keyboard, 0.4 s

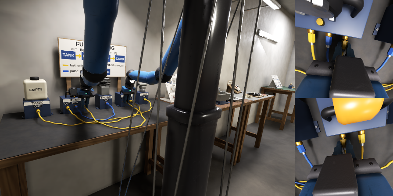R -151 291 1203, -19 95 25, 80 0 61, 17. L -400 292 1013, -18 96 23, 79 0 61, 17. Base. Camera 1206, 1 21 98, 100 -6 0

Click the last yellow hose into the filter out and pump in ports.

R> a5 f1 w5 x17 L> a4 w6 x17
